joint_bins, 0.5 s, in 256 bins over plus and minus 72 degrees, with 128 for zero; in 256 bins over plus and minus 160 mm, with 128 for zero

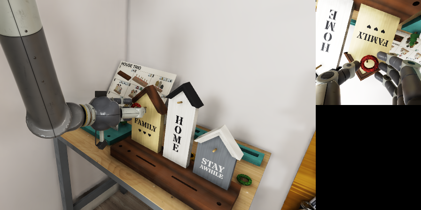R joints -26 40 -3 131 32 -81 -80, 673 210 213, 95 24 -22, -29 93 -24, 47, tips 0 -33 175, 30 29 177, 0 37 178, -30 28 177. Torso joints 801. Base. Camera 340 -315 492, 60 71 -38, 78 -62 8

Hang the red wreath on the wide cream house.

129 131 128 127 128 123 129 53 128 128 128 128 128 128 128 128 128 128 128 128 128 128 128 128
